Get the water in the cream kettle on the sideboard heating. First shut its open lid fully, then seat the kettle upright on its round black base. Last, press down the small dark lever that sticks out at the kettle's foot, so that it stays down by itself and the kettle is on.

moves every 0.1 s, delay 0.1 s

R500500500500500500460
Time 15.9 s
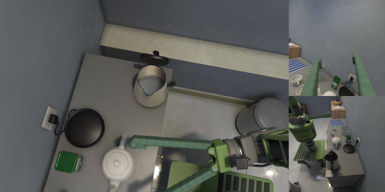C573 R499652244403507478477460589140e582553236

R504501509499501499460
R511502524498504496460
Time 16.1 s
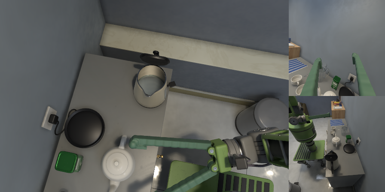C573 R500652245403507479478460589140e582553236

R517504536497506494500
R520504542496507493500
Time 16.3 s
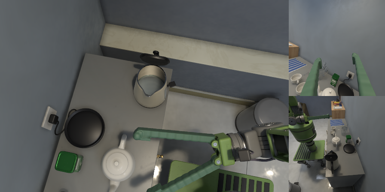C573 R504653253402511483480464591134e585553235

R521504546496507492460
R522505547496507492460
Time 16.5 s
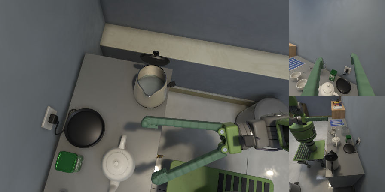C573 R507654261402515486482467593122e586553234

R522505547496508492460
R521505547496508492460
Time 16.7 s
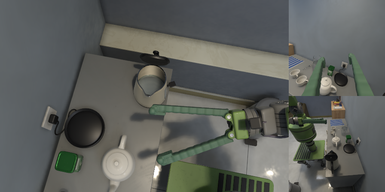C573 R513655274403522491485472595100e590552234

R521504547496508492460
R522505547496508492460
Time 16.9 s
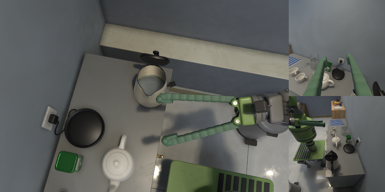C573 R518656284404528496489476596082e591553235

R522505546496509492460
R521505546496509492460
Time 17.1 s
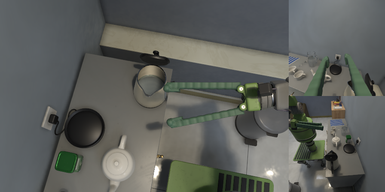C573 R523657295406533500493480598064e593554236

R519507546496508491460
R518510548496509491460
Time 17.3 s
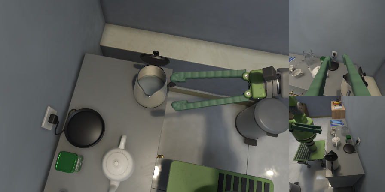C573 R528659305408539504497484599046e593555237

R517513548496509491460
R515515547496509491463
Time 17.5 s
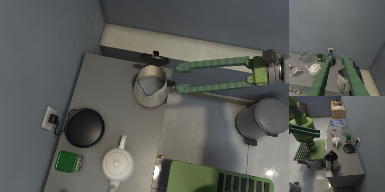C573 R531660313410544507501486599032e594555239

R511519547496509491500
R508522546496510491500
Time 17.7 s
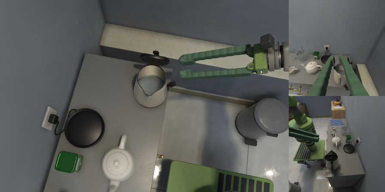C573 R534665326415552511507491599010e594559245

R505525544496510491500
R502528543496510490500
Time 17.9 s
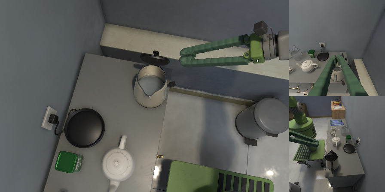C573 R536671336420558514513494599000e593563249

R498532542496510490500
R495534539496509491500
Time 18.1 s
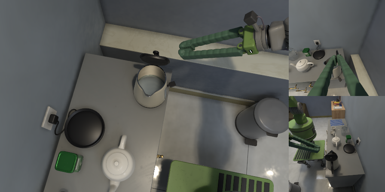C573 R536677345425564517519497598000e591567254

R493535536496509491500
R491536533496509491500
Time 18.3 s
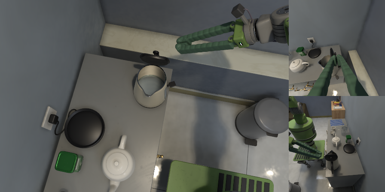C573 R535685354431570519525499597000e588572259

R490532527497508492500
R491526521498506494500
